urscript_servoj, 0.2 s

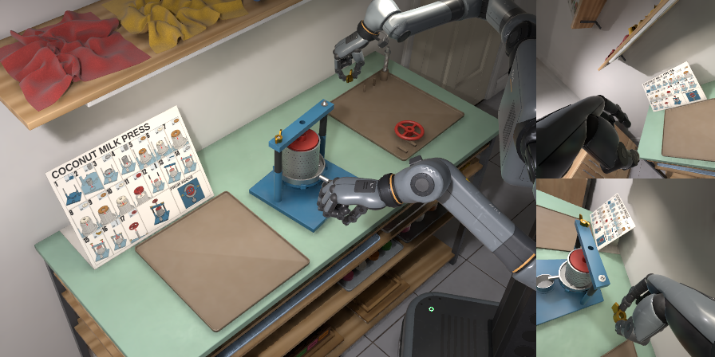R joints 25 79 -25 126 63 -73 42, 532 -290 1090, -14 -5 -99, 98 12 -14, 5, tips 17 31 123, 25 61 124, 6 45 64, -14 43 56. L joints -24 72 39 137 61 -62 33, 488 397 1233, 34 0 -94, -94 0 -34, 24, tips 17 -18 124, 26 -74 125, 6 -44 75, -13 -40 66. Torso joints 753. Base. Camera 429 1316 2236, 15 -69 -70, -98 -21 0
servoj([0.4363, 1.3862, -0.4348, 2.1967, 1.0968, -1.2790, 0.7277]) # right
rq_move(241) # right
set_thumb([0.017, 0.031, 0.123]) # right
set_index([0.025, 0.061, 0.124]) # right
set_middle([0.006, 0.045, 0.064]) # right
set_ring([-0.014, 0.043, 0.056]) # right
servoj([-0.4263, 1.2480, 0.6808, 2.3970, 1.0656, -1.0788, 0.5679]) # left
rq_move(191) # left
set_thumb([0.017, -0.018, 0.124]) # left
set_index([0.026, -0.074, 0.125]) # left
set_middle([0.006, -0.044, 0.075]) # left
set_ring([-0.013, -0.040, 0.066]) # left
set_torso([0.753])
set_base([0.000, 0.000, 0.0000])

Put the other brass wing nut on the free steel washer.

servoj([0.6314, 1.2194, -0.5728, 2.0826, 1.0805, -1.3333, 0.5974]) # right
rq_move(255) # right
set_thumb([0.021, 0.045, 0.119]) # right
set_index([0.024, 0.046, 0.119]) # right
set_middle([0.006, 0.045, 0.063]) # right
set_ring([-0.013, 0.043, 0.056]) # right
servoj([-0.4279, 1.2448, 0.6845, 2.3995, 1.0678, -1.0807, 0.5661]) # left
rq_move(190) # left
set_index([0.025, -0.073, 0.125]) # left
set_base([0.000, 0.000, 0.0001])
